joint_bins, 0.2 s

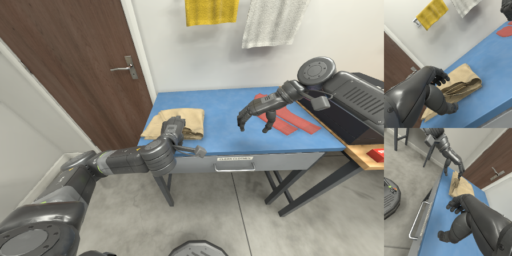R joints 99 23 -76 71 114 -80 -51, 549 -32 285, 0 0 -100, -15 99 0, 62, tips 15 8 124, 21 85 125, 4 85 126, -13 86 122, -28 88 109. L joints 51 50 -50 143 0 -103 71, 472 232 248, 50 15 -85, -82 -24 -52, 62, tips 15 -8 124, 21 -86 126, 4 -86 125, -12 -86 122, -27 -88 109. Torso joints 192. Base. Head 22 35. Camera 150 34 623, 66 31 -68, 37 -93 -6

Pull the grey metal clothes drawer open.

128 128 128 128 128 128 128 165 128 128 128 128 128 128 128 128 128 128 128 128 128 128 128 129 129 130 129 133 128 126 166 128 128 128 128 128 128 128 128 128 128 128 128 128 128 128 128 128 128 128 128 128
